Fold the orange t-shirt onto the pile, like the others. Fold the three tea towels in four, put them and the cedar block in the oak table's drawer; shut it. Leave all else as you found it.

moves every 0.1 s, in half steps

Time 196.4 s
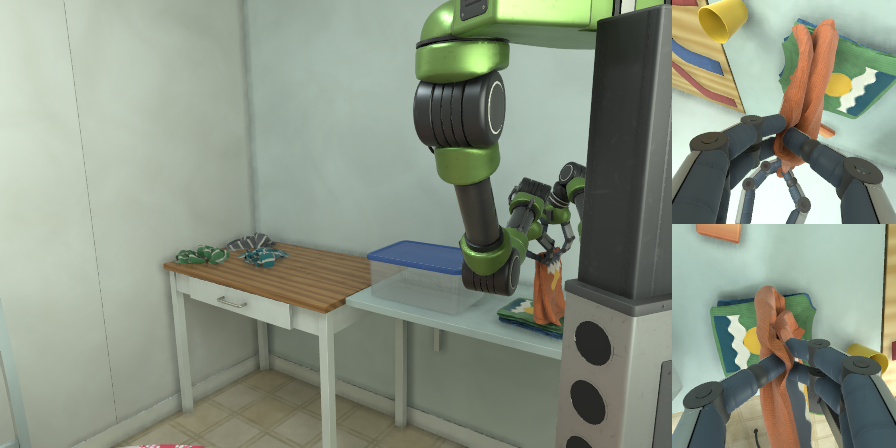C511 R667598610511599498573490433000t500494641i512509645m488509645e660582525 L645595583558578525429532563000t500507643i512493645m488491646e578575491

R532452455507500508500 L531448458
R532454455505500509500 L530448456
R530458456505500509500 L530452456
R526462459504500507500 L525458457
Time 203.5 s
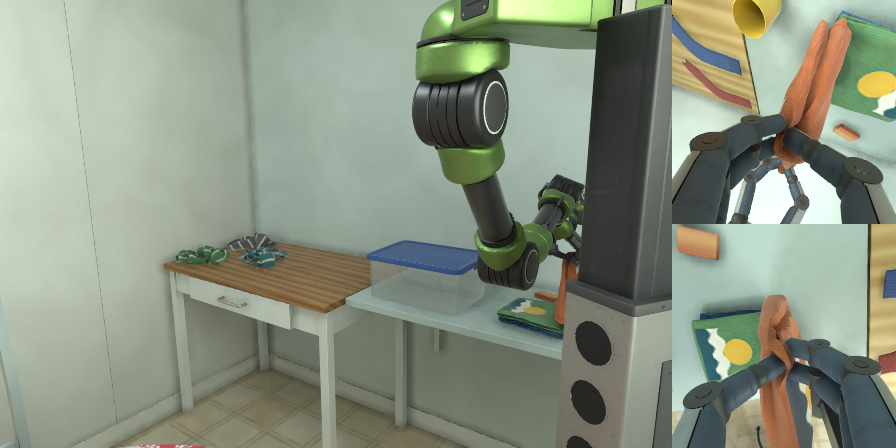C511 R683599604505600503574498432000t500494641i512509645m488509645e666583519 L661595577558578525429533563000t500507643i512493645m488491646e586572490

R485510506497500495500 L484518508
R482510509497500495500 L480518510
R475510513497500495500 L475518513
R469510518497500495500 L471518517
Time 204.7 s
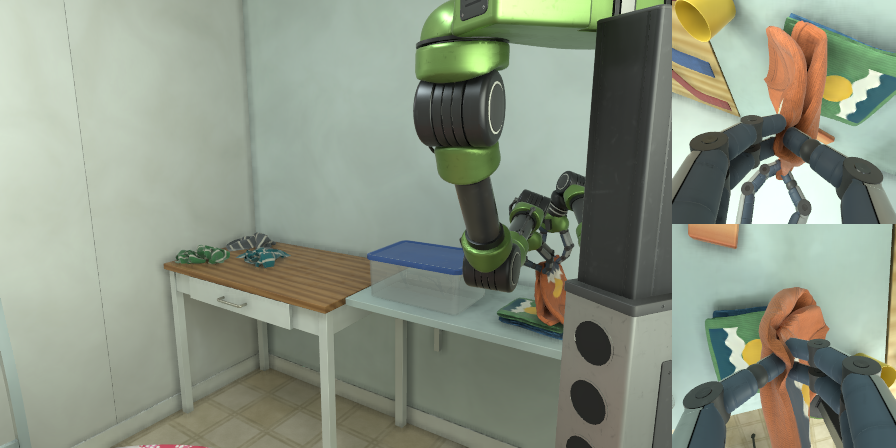C511 R668607615514599495573486433000t500494641i512509645m488509645e660581526 L645606588558578525429533563000t500507643i512493645m488491646e579574493

R459528529496500493500 L458532527
R459532529496500493500 L460536526499500498500
R458534527495500491500 L458538527
R458538527495500491500 L461540528498500497500
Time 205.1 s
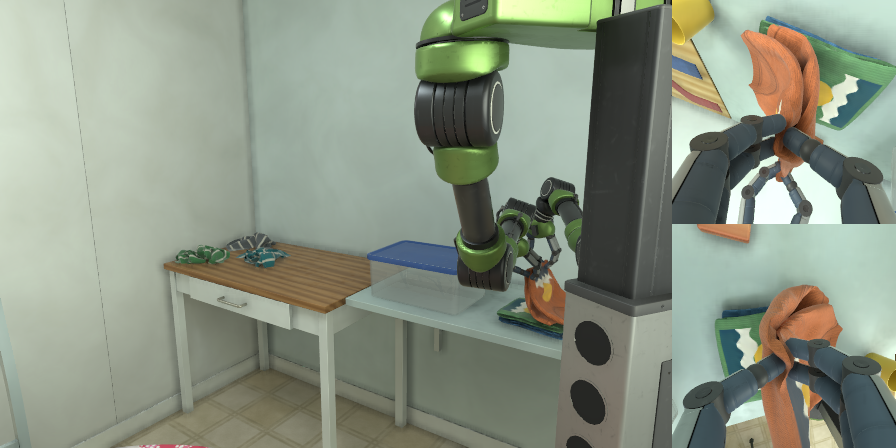C511 R661612620519598491572480433000t500494641i512509645m488509645e657579530 L639612593558578524430534563000t500507643i512493645m488491646e576574494

R460540526493500492500 L459540529
R463540527494500494500 L463540527
R466538525496500493500 L465540523499500498500
R468538521496500493500 L470540520
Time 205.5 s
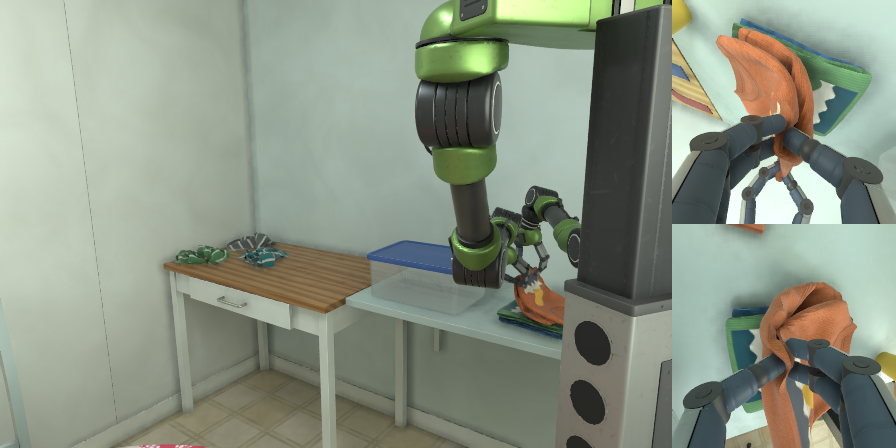C511 R655619625523597488571475434000t500494641i512509645m488509645e654577534 L633619598559577523430535562000t500507643i512493645m488491646e574574496

R472534519495500491500 L473536516499500498500
R474534515495500491500 L474534515498500497500
R476532514495500491500 L476534514
R478534513496500493500 L476534514498498497500
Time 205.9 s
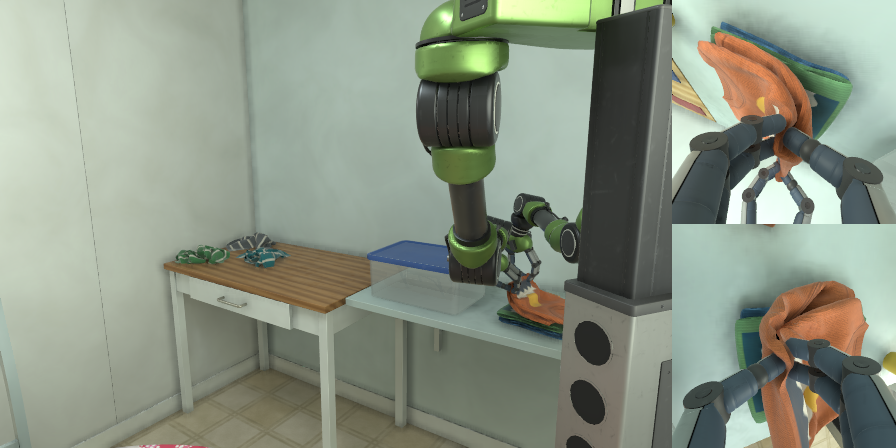C511 R652625628527595485570470435000t500494641i512509645m488509645e652574538 L629624601560577522431537562000t500507643i512493645m488491646e572573498

R478532513494500494500 L479534512
R480532514494500494500 L481532511498500497500
R481530511493500492500 L481530511498500497500
R483530510495500491500 L483530510498500497500
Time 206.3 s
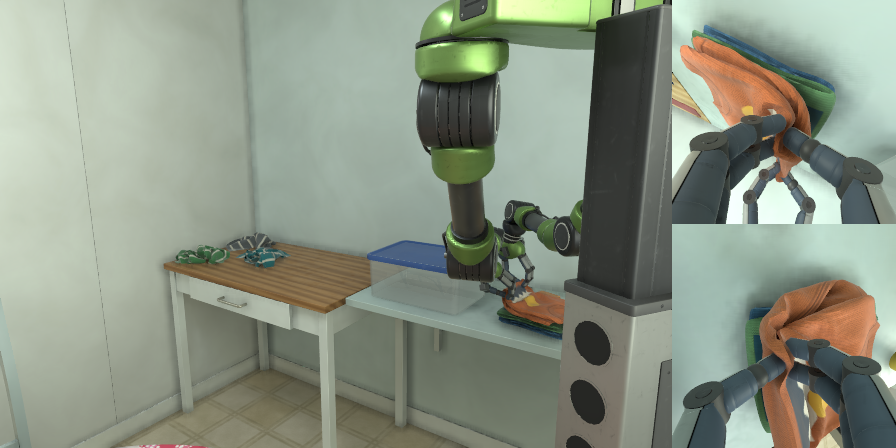C511 R649630630530593481568465436000t500494641i512509645m488509645e650571543 L626630603562576521431539561000t500507643i512493645m488491646e571572501

R484530508495500491500 L484530508498500497500
R486530508495500491500 L487530505498500497500
R490530506495500491500 L489530504498500497500
R490526503496498493500 L490526503
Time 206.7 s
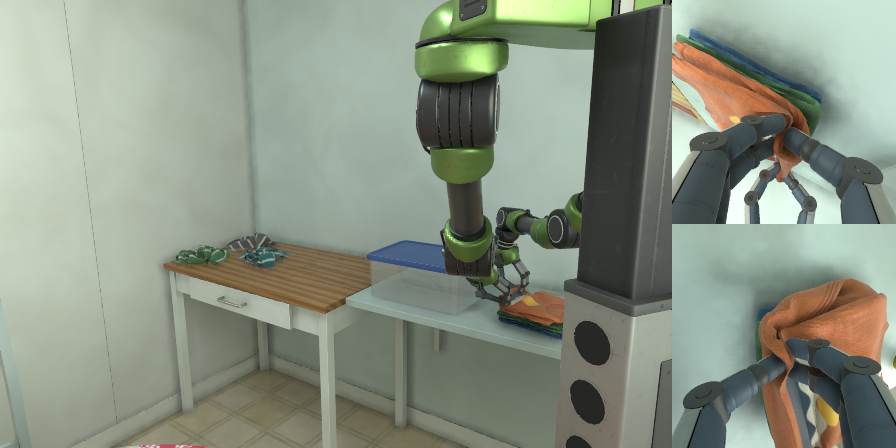C511 R647636632535591478566459437000t500494641i512509645m488509645e647567547 L624635605563575520432541561000t500507643i512493645m488491646e570570503

R494518501497498495500 L494518501499500498500
hold
R498502497 L498502497
hold
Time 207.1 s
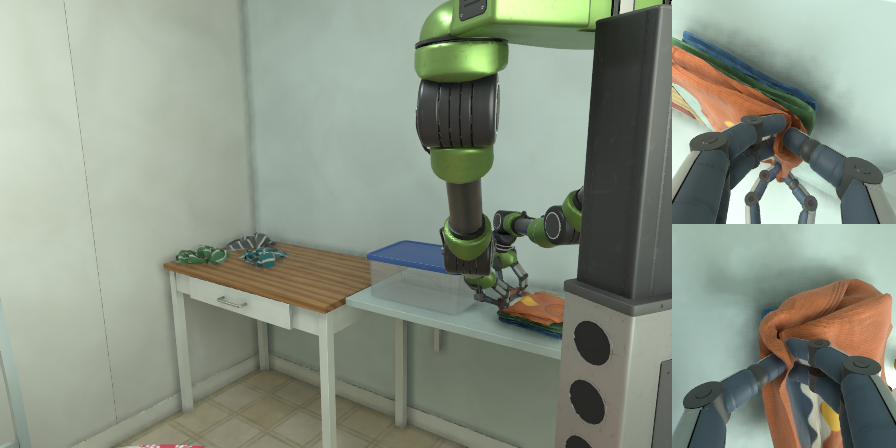C511 R646638633537590477566457438000t500494641i512509645m488509645e646565550 L624638605564575520432542560000t500507643i512493645m488491646e570569504

hold
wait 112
R497500499t500519489m500482491 L497500499t500492497
Rt500511495i500489495m500489495 L496500500t500497499i500502499m500504498
R497500502t500496502i500502500m500502500 L494500501t500507502i500493501m500495500
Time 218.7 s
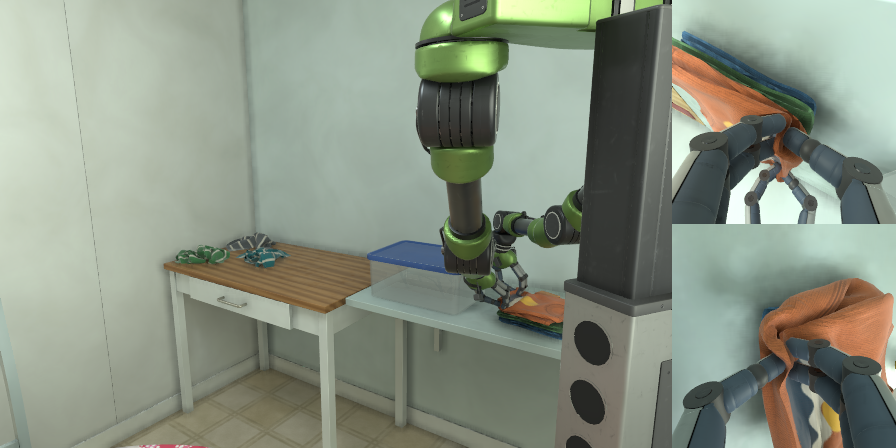C511 R646639633537590477566457438000t500493641i512509645m488509645e646565550 L623638606564575520432542561000t500507643i512492645m488491646e570569505

R495502503t500488505i500508502m500508502 L494502501t500509503i500492502m500494501
Rt500483505i500513502m500513502 L494502501t500516503i500486502m500487501
R492496502500500500500t500483503i500512501m500513501 L492496502i500490501m500490501
R489470504t500491501i500507500m500507500 L482472497t500507500
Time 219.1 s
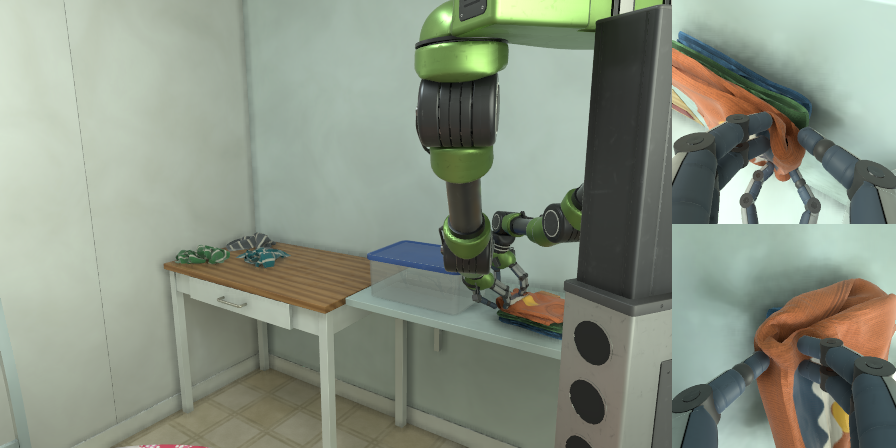C511 R645639634537590477566457439024t500479646i512520647m488520647e646564551 L623639606564575520432542560023t500521646i512481647m488481647e570569505

R482442509t500501500i500498500m500499500 L472446491t500498500i500501500m500501500
R482418509t500511497i500492498m500493498 L469426488
R484414505t500522492i500484495m500484495 L474422488t500497500
R491436501t500502500i500499500m500499500 L486442492
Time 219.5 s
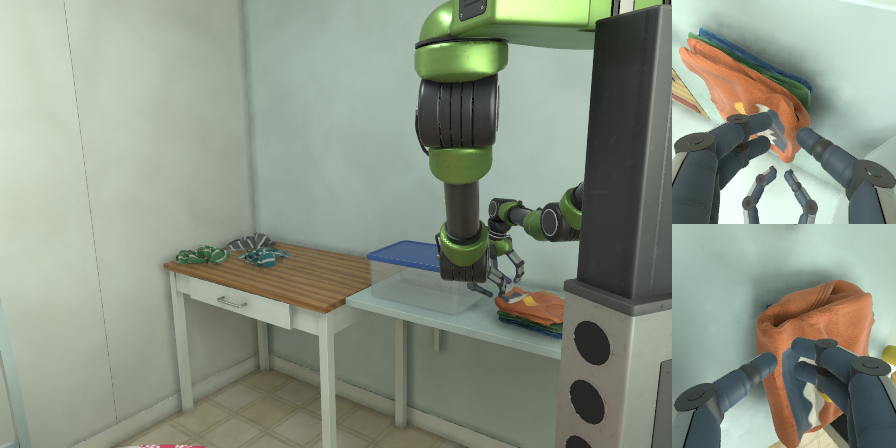C511 R642627635537590477566457438006t500490642i512512644m488512644e645564551 L618627605563575520432542560021t500519646i512482647m488482647e567572501

Rm500503502 L494468494
hold
L499496498
hold
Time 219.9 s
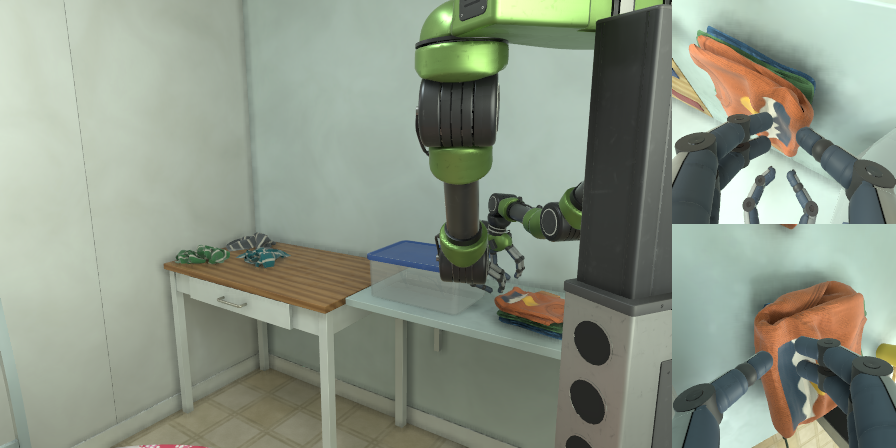C511 R642625636537590477566457439019t500482645i512518646m488518647e645564551 L618625605564575520432542560020t500519646i512482647m488482647e567573501

hold
R498496497
hold
R498496497
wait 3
R506500490505500509500 L512500497502502511500
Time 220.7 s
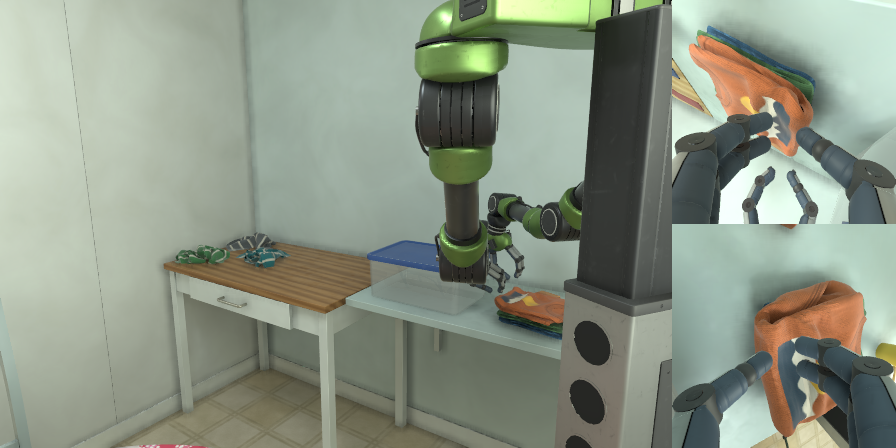C511 R642624635537590477566457439019t500481646i512518646m488518647e644564551 L618625605564575520432542560020t500519646i512482647m488482647e567573501

R515504482510500517500t500499500 L526502496503502521500i500499500
R522510475514500524500 L537504496505504532500
R522512475515500526500 L540508497506504534500
R521514476515500526500 L536512497507506535500
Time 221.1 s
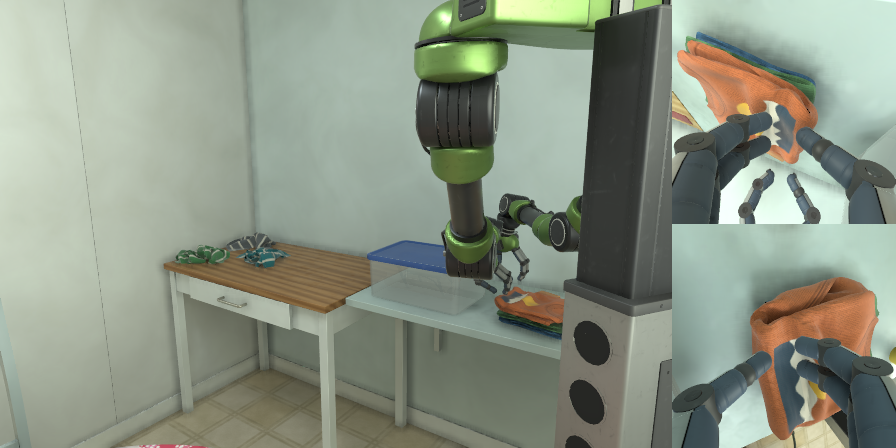C511 R645626633527595483570468436020t500481646i512518646m488518647e649570544 L622626605553582520428531562021t500519646i512481647m488482647e572570502

R516518481515500526500i500501500m500501500 L529516499506506534500t500501500m500499500
R511520484515500526500 L522518498507506535500
R509524488515500526500 L520518498506504534500
R506530490 L515526498
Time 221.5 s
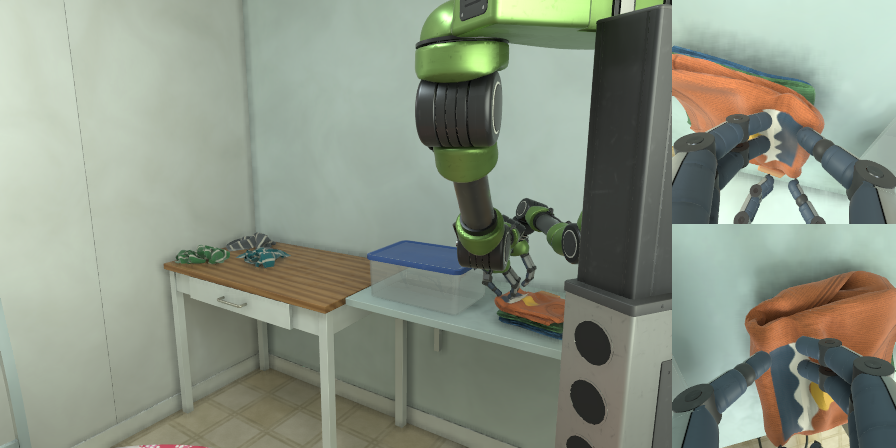C511 R647630631512599491574485434021t500480646i512519646m488519647e653575537 L626630605536590522426514566022t500520646i512481647m488481647e579566505

R505536492506500510500 L509532499503502512500
R502544496 L504542500500500504500
R500548496 L502546499
R501544497 L502542499
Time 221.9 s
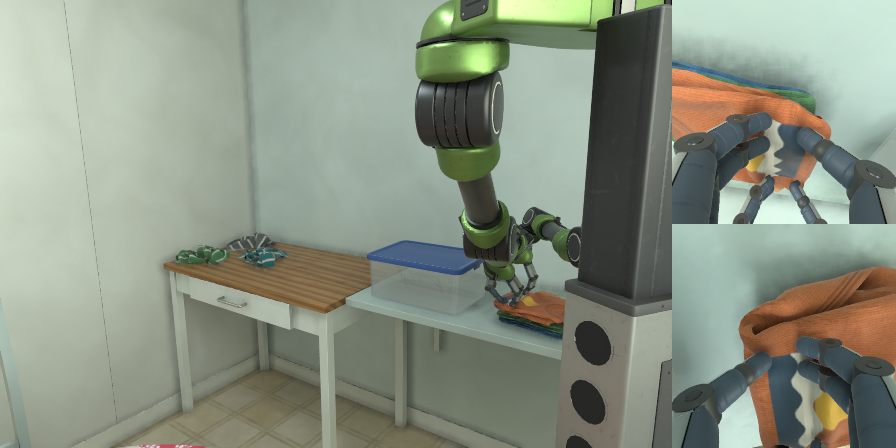C511 R647635630508599494574490434021t500480646i512519646m488519647e654576535 L628635605531592523426509566022t500520646i512481647m488481647e582562508

R500534496 L502532499
R501520497t500499500 L501518497
R501510495 L500508496
R502498496 L499498494
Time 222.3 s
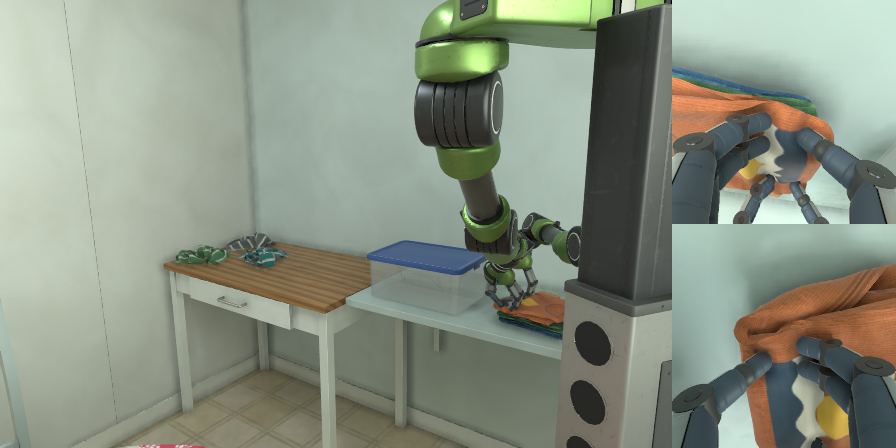C511 R647640630508600494574490434021t500481645i512519646m488519646e654576535 L628639606531592523425509566022t500520645i512481646m488481647e584559510

R505482497 L499484494
R508456498i500501501m500501500 L498458492
R510434497 L498436489
R507438496 L498440489
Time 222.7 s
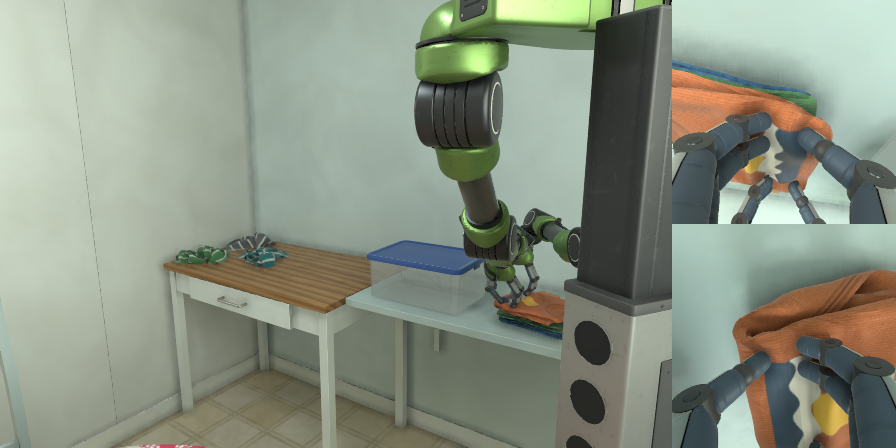C511 R649635630508599494574490434023t500480645i512519647m488519646e655577535 L628634605531592523425509566022t500520646i512481647m488481647e582563507

hold
hold
hold
hold
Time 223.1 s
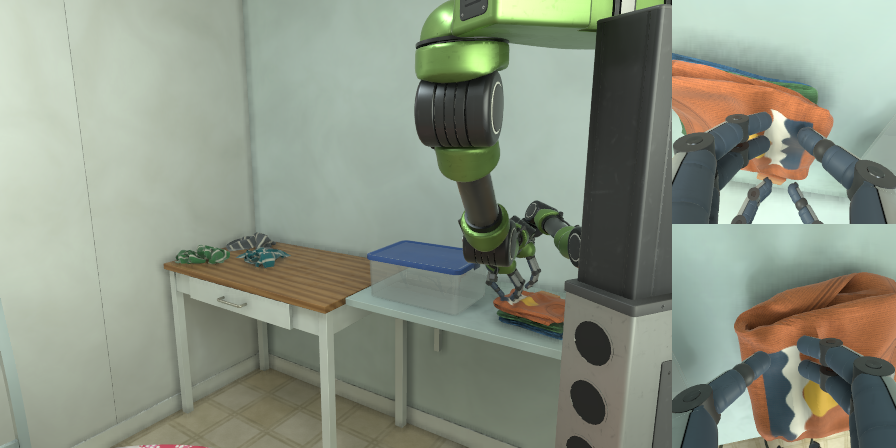C511 R649630630508599494574490434023t500480645i512520647m488519646e655577535 L628630604531592523425509566022t500520646i512481647m488481647e581564505

hold
hold
R527498502499494505500t500498500i500502499m500502500 L510498494505500501500t500502500i500498500m500498500
R557500510498488513500t500496500i500504499m500504500 L522498494510500501500t500504500i500496500m500496500
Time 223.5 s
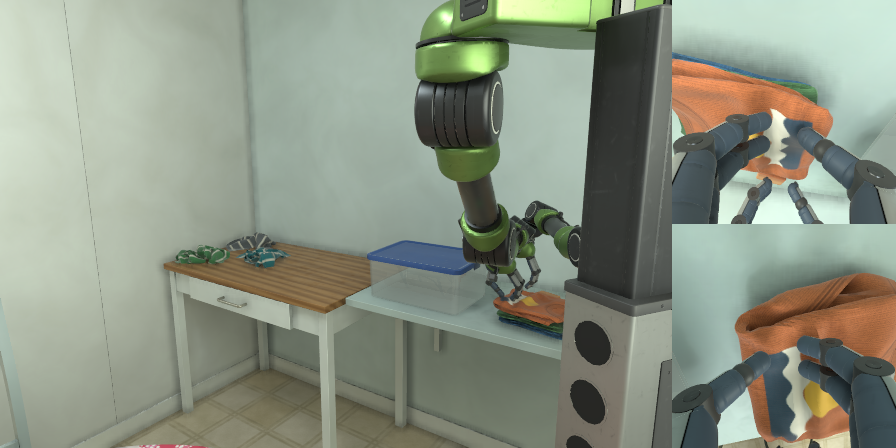C511 R649630630508600493575490434023t500479646i512520647m488520646e655576535 L628630605531592523425509566023t500521646i512481647m488481647e582564505

R579504516499482517500i500504500 L533498492515500502500t500504500i500496500m500496500
R584508515500482519500t500496500i500504500m500504500 L534500491515500502500t500503500i500497500m500497500
R577512512500480519500t500496500i500504500m500504500 L532500488516500504500t500504500i500496500m500496500
R570512507499482517500t500496500i500504500m500504500 L530500484515500502500i500496500m500496500
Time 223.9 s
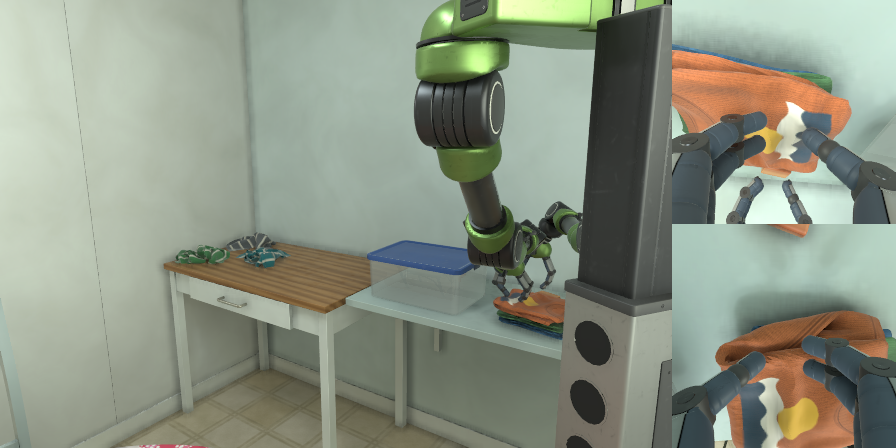C511 R663632633498600493582497442033t500474646i512524646m488524647e663572541 L634630604530591530425502566031t500525646i512477647m488477647e584565503

R563514504500486512500t500496500i500504500m500504500 L529502483t500504500i500495500m500495500
R560518499t500496500i500504500m500504500 L530506480
R557524494t500496500i500504500m500504500 L529510478t500504500i500495500m500496500
R554528493t500496500i500504500m500504500 L529514478i500497500
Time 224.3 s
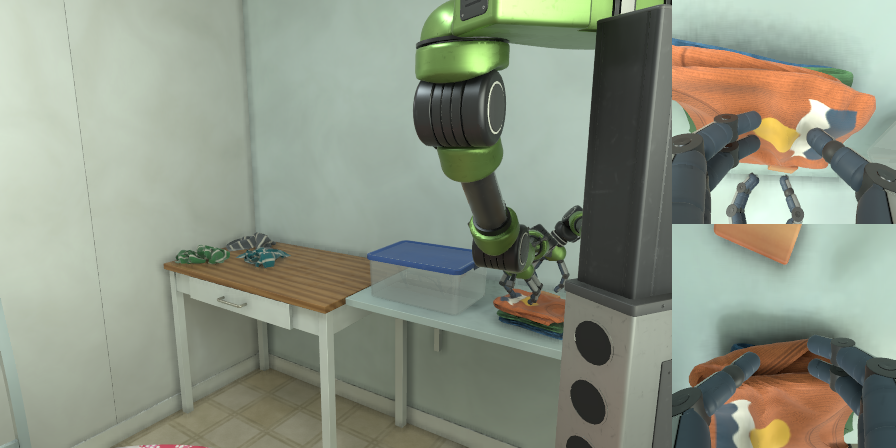C511 R672635634493599492585502447041t500470646i512528646m488528647e669568545 L638631602529589535425499566039t500529646i512472647m488472647e586566501

R543532493500500500500t500496500i500504500m500504500 L524516481t500505500i500495500m500495500
R532532495 L520518486
R516538495 L511528491
R505542492 L507534496i500499500
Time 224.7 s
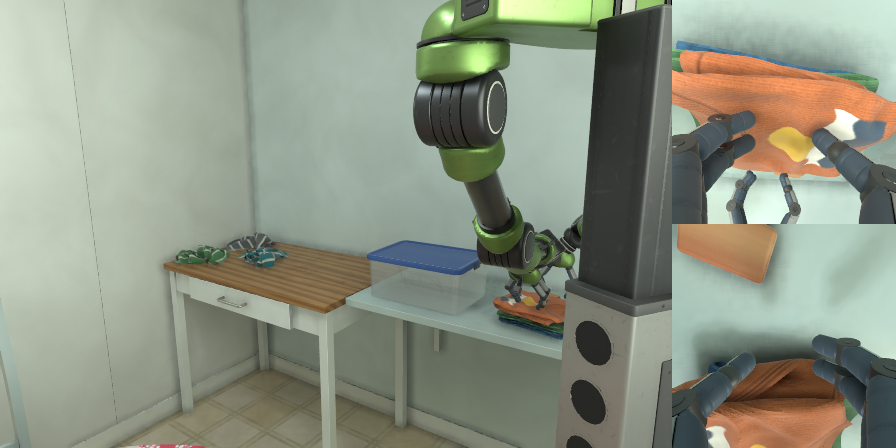C511 R679641633493599492585502447049t500466646i512532646m488532647e672565547 L643635599529589535425499566049t500533646i512467647m488467647e589564501

R497542490 L503538501
R493536488 L503534501
R487522482 L502524499
R483510480
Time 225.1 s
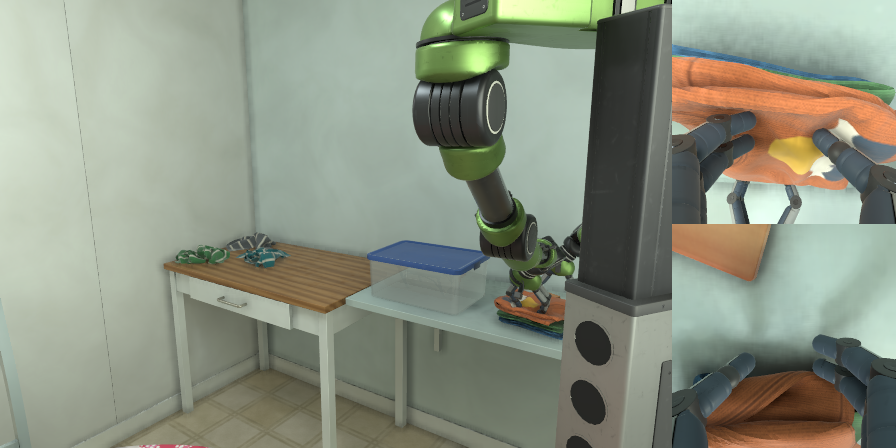C511 R678647632493599492585502447050t500466646i512533646m488533647e672564548 L644639599530589534425499567049t500534646i512468645m488467647e591560504

R479500477
R479494477 Li500497503
R481492476
R482490478 Li500496504
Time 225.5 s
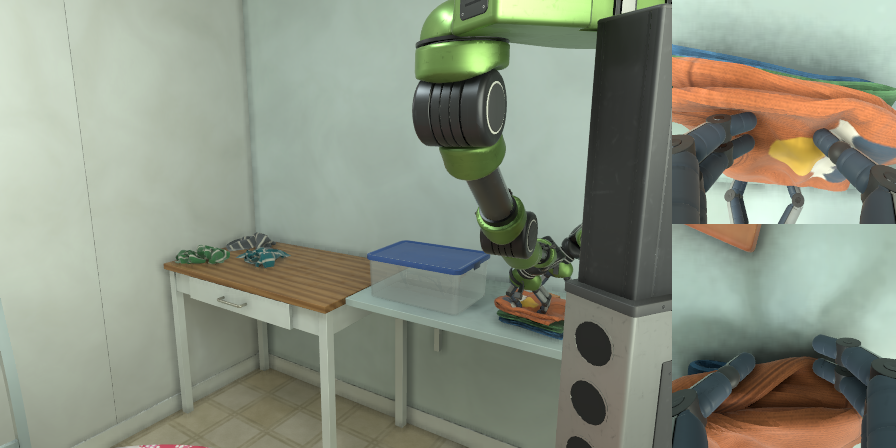C511 R675647627493599492585502447050t500466646i512533646m488533647e670570543 L644639599530589534426500567049t500534646i512469644m488467647e591560504

R485488483 Lt500500499
R486488485 Li500495505
R490488487 L496516498504498502500
R489490486
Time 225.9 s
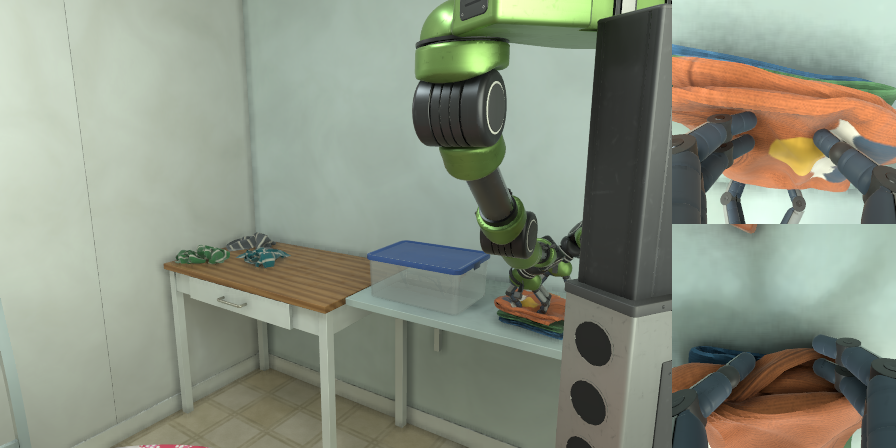C511 R673645625494600493585502447050t500466646i512533646m488533647e668573539 L644639600530589533426500567049t500534645i512469645m488467647e591560504

R485490483 Li500494504
R483490480 Lt500500501
R482492478 Li500493504
R481494476
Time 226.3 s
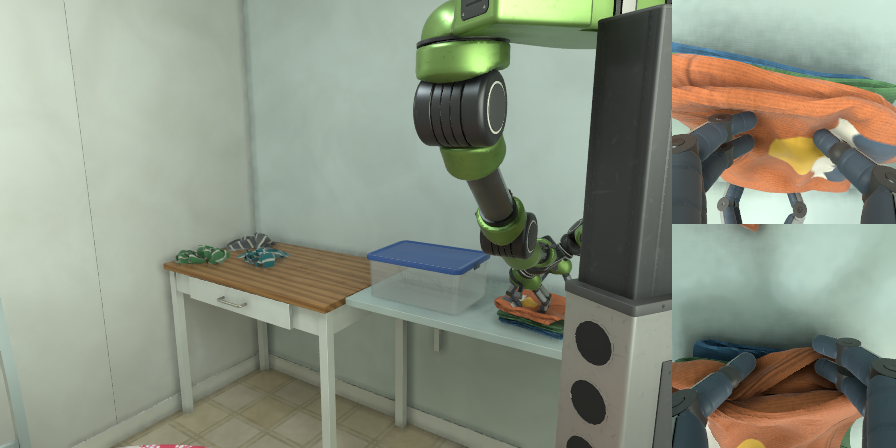C511 R673643625494600494585502448050t500467645i512533646m488534647e667574536 L644639600531589533426500567049t500534645i512469646m488467647e591560504

R480498475 Li500492504
R480500475t500498500 Li500492504
Rm500497499 Li500492504
Rt500497500 Li500492504
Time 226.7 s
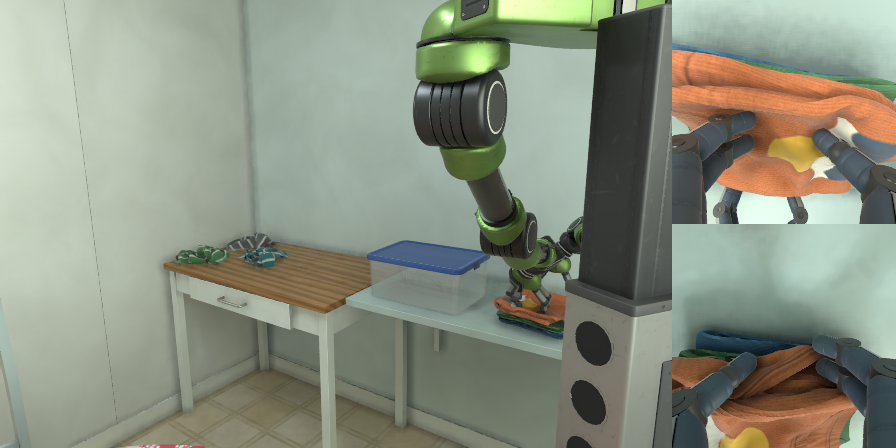C511 R671641623494600494585502448050t500467645i512533646m488535647e666576534 L644639600530589533426500567049t500534646i512468646m488467647e591560504

Rm500496500 Li500491504
Rm500496501
Rt500498501
Li500491503
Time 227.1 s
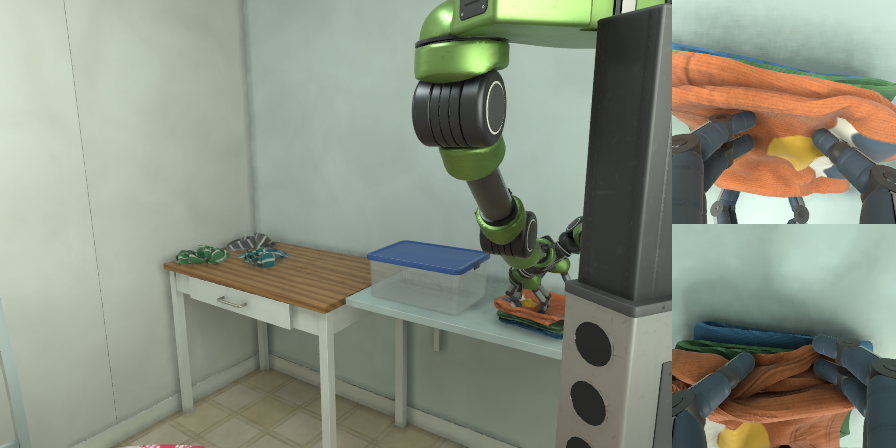C511 R670641621494600493585501448050t500465645i512533646m488533646e666576534 L643639600531589534426500567049t500534646i512468647m488467647e591559505

Li500490503
Rm500498501
R498504497t500499500 L497512495
R499492498 L497498495i500490502
R502484503m500498501 L497492495i500489502
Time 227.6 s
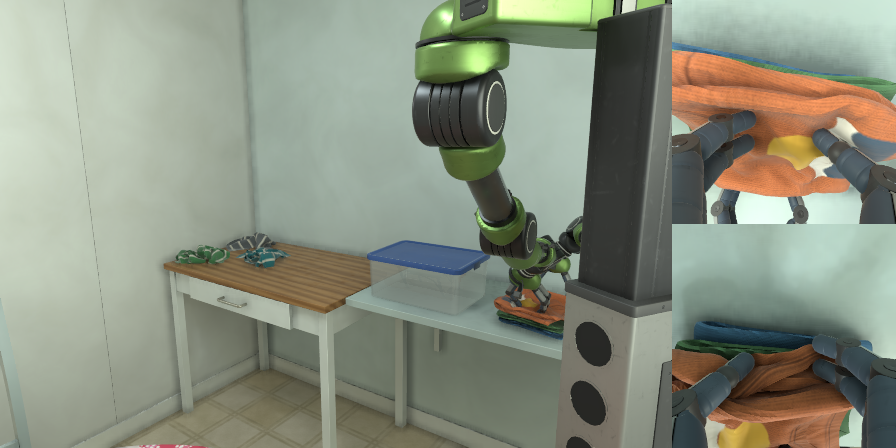C511 R670641621494600492585501448050t500465646i512533646m488532646e666576534 L643638600530589534426500567049t500534646i512468648m488467647e591560504

R508480509m500499501 L497490495
R513478513t500501500 L499488494i500491501
R515480514m500501500 L499488494i500494500
R514474512m500502499 L495482491
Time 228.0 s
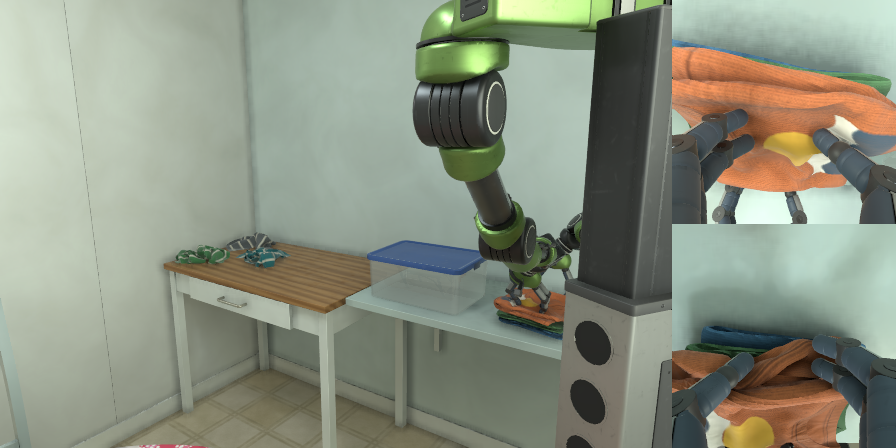C511 R672638624493599492585502447050t500465646i512533646m488531647e667575535 L643637600529589535425499566053t500534646i512460649m488467647e590563502

R511464510 L489474490t500497499i500499498m500502499
R507448508 L479460489t500490498i500509498m500508499
R503432505 L468448486t500481495i500517496m500515497
R502436503 L468450486t500503500i500503499m500498500
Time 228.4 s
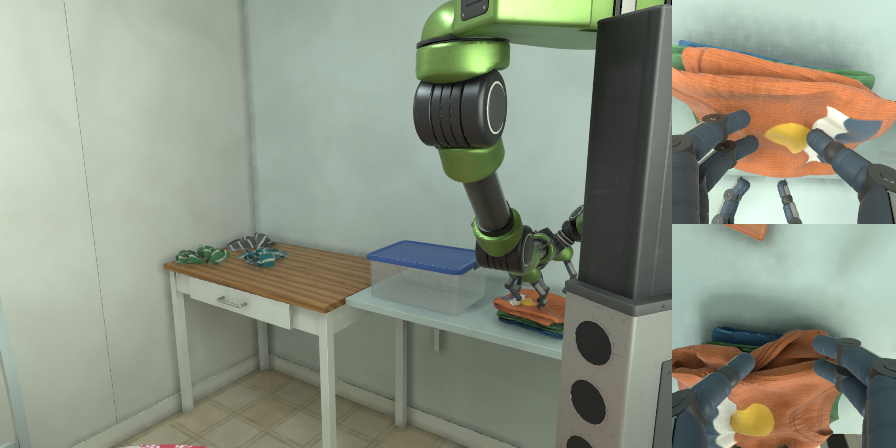C511 R673631626493599492585502447050t500465646i512533646m488533646e668574537 L641631599529589535425498566038t500525644i512466647m488474646e587567499

L478466487t500500501i500502500m500501501
Lt500512503i500497501m500491502
hold
R501498497 Lm500495500
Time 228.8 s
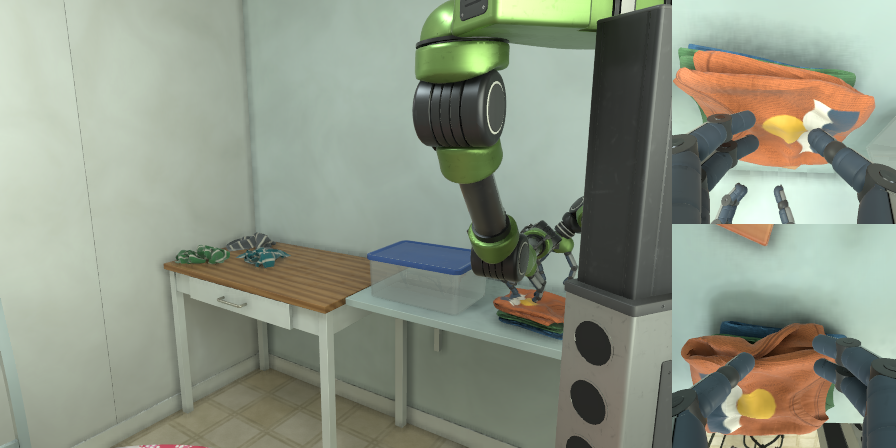C511 R673626626493599492585502447050t500465646i512533646m488533646e668574537 L638627597529589535425498566043t500530645i512467646m488471647e584570496

L499500498t500503500
hold
hold
hold
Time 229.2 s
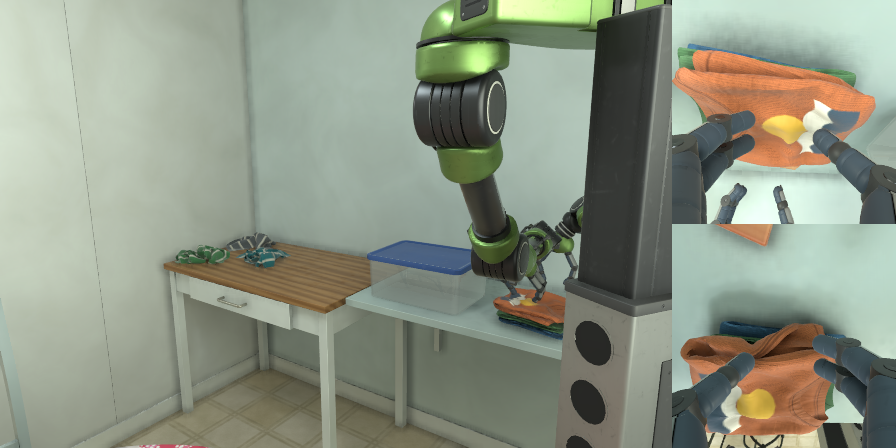C511 R674626626493599492585502447050t500465646i512533646m488533646e668574537 L638628597529589535425498566050t500534646i512467647m488467647e584570496

L497500499
hold
hold
hold
R499498498t500501500i500499500 L499498494t500499500i500501500m500501500
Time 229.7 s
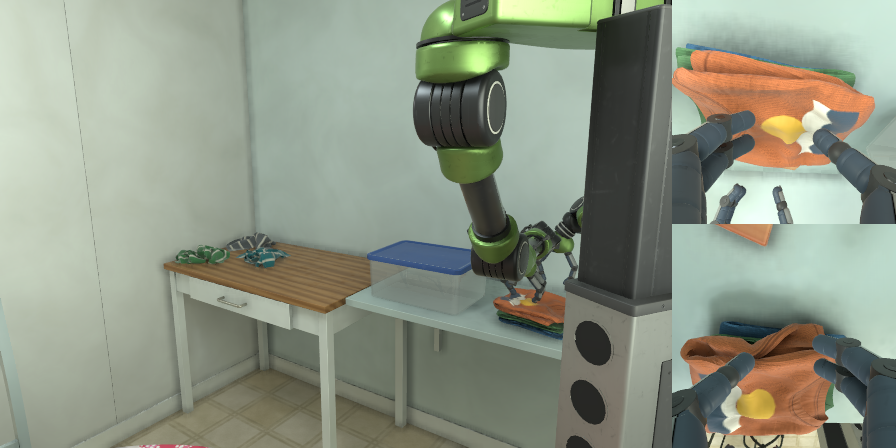C511 R674626626493599492585502447050t500465646i512533646m488533646e668574537 L638628598529589535425498566050t500534646i512467647m488467647e584569496

R506504499498496501500t500504499i500497500m500498500 L498502473500506504500t500496500i500502500m500503500
R516510500499490503500t500512498i500491499m500491499 L496506451500512507500t500489498i500508499m500508499
R523518500498486504500t500504500i500496500m500496500 L496512435501516509500t500497500i500502500m500502500
R525522499499484505500t500504500i500496500m500496500 L497514432502518511500t500488497i500510498m500510498
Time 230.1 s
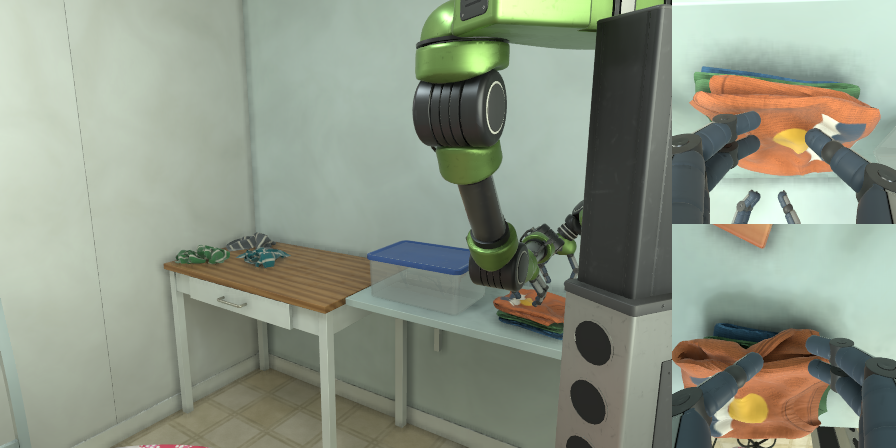C511 R676628626492599491588502452038t500473645i512527646m488528646e669572539 L638629591528590533430496571039t500527645i512472646m488472646e582573492

R525526499499484505500t500502500i500498500 L499518436502518511500t500501501i500502501m500502501
R525530499499484503500t500511497i500492498m500492498 L502520441502518511500t500494499i500505499m500505499
R525534499t500504500i500496500m500496500 L506526443t500501502i500501501m500501501
R525540499500494500500t500502501i500496501m500497501 L509530445t500494499i500504499m500505499
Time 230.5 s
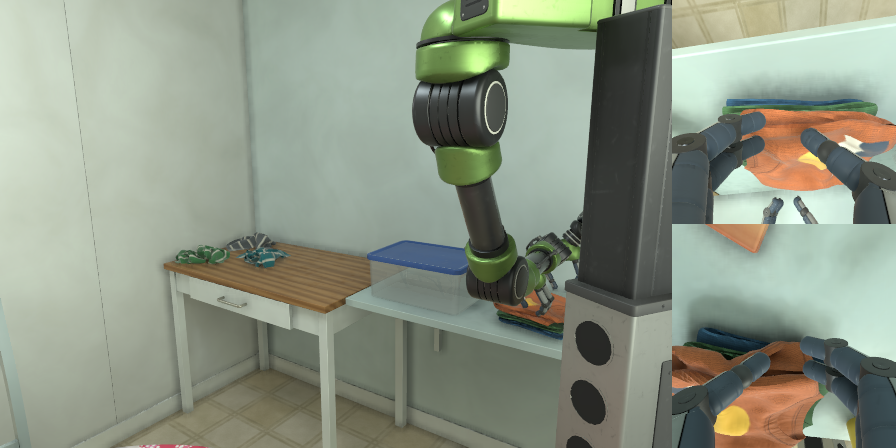C511 R680634626491599489591504459027t500479644i512522646m488523645e673568543 L638633581526591532436491577030t500523645i512476646m488476646e579578484

R525544499t500501502i500498501m500498501 L507534454t500486495i500512497m500512497
R520546498i500496501m500497501 L508534463500502500500t500499500i500501500m500501500
R512544497m500496500 L504532476t500491497i500507498m500507498
R502542496i500499500m500499500 L502528487t500506503i500497502m500497502
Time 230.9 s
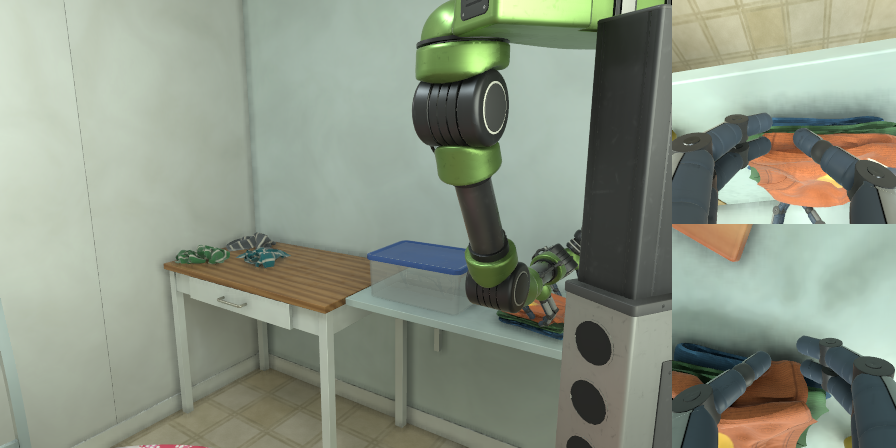C511 R684642626491599489591504459023t500480645i512519647m488521647e675565546 L640639575526591531437491577015t500515643i512483645m488483645e578580480

R497540495t500510497i500493498m500493498 L501524495t500496499i500504499m500504499
R496536493t500501500i500499500m500497500 L500522496t500506503i500497502m500497502
R494528490t500505498i500495498m500496499 L499516498
R493520488t500496502i500502501m500501501 L499512498t500505502
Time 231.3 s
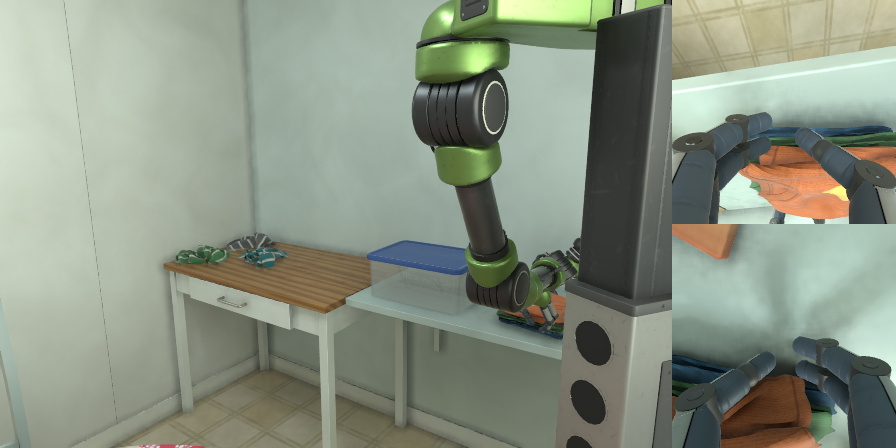C511 R683648626491599489591504459014t500485644i512515646m488517646e676564548 L640642575526591531437491577021t500519645i512481646m488481646e578580481

R489510486t500497501 L500506500
R487502482 L503502501m500499500
R483496480 L505500504
R482492478i500501500 L507498508
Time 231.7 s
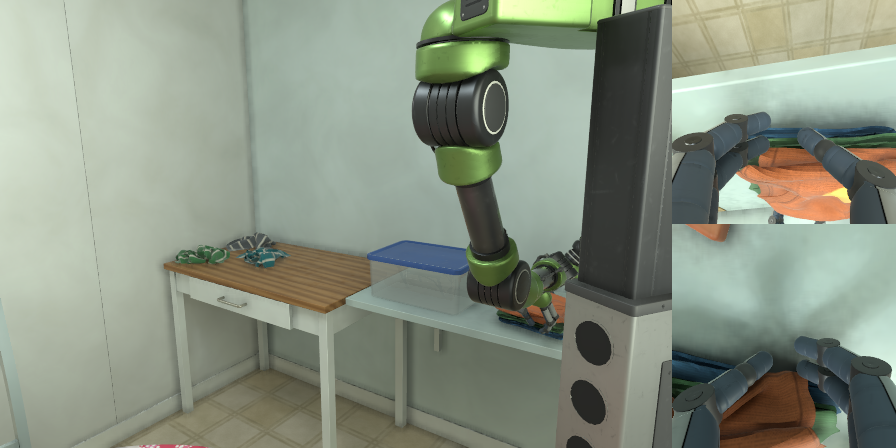C511 R681649623491599489591504459019t500481645i512517647m488518647e674567545 L640643576526591531437491577023t500521646i512480647m488480647e579579481

R481492476 L509498511
R482488478 L509498511
R483486480 L509498511
R486482480 L510498508
